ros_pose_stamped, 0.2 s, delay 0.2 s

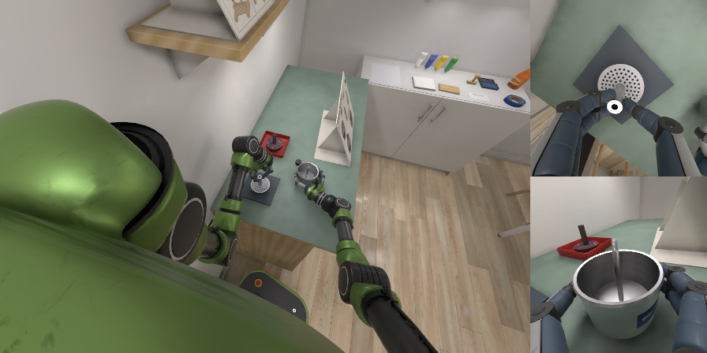R 645 161 48, 73 66 -20, 67 -74 0, 96, tips 0 -57 145, 12 56 146, -12 57 146. L 478 324 94, -7 6 -100, 78 -62 -9, 7, tips 0 12 144, 12 -12 146, -12 -14 146. Base. Camera 90 40 850, 45 30 -84, 55 -83 0
right_pose: {position: {x: 0.6447, y: 0.1612, z: 0.0483}, orientation: {x: -0.724, y: -0.277, z: -0.590, w: 0.227}}
right_gripper: {position: 0.0965}
right_thumb: {thumb_x: 0.0000, thumb_y: -0.0568, thumb_z: 0.1450}
right_index: {index_x: 0.0115, index_y: 0.0565, index_z: 0.1461}
right_middle: {middle_x: -0.0115, middle_y: 0.0569, middle_z: 0.1460}
left_pose: {position: {x: 0.4783, y: 0.3242, z: 0.0943}, orientation: {x: -0.898, y: -0.437, z: 0.021, w: 0.041}}
left_gripper: {position: 0.0074}
left_thumb: {thumb_x: 0.0000, thumb_y: 0.0116, thumb_z: 0.1437}
left_index: {index_x: 0.0115, index_y: -0.0123, index_z: 0.1457}
left_middle: {middle_x: -0.0115, middle_y: -0.0135, middle_z: 0.1459}
base: {forward: 0.0000, left: 0.0000, turn_left: 0.000}

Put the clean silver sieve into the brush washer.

right_pose: {position: {x: 0.6439, y: 0.1599, z: 0.0424}, orientation: {x: -0.727, y: -0.277, z: -0.587, w: 0.224}}
right_gripper: {position: 0.0817}
right_thumb: {thumb_x: 0.0000, thumb_y: -0.0290, thumb_z: 0.1450}
right_index: {index_x: 0.0115, index_y: 0.0374, index_z: 0.1463}
right_middle: {middle_x: -0.0115, middle_y: 0.0368, middle_z: 0.1463}
left_pose: {position: {x: 0.5067, y: 0.3014, z: 0.1406}, orientation: {x: -0.919, y: -0.392, z: 0.019, w: 0.042}}
left_gripper: {position: 0.0000}
left_thumb: {thumb_x: 0.0000, thumb_y: -0.0013, thumb_z: 0.1377}
left_index: {index_x: 0.0115, index_y: -0.0014, index_z: 0.1418}
left_middle: {middle_x: -0.0115, middle_y: -0.0005, middle_z: 0.1409}
base: {forward: 0.0000, left: 0.0001, turn_left: 0.000}
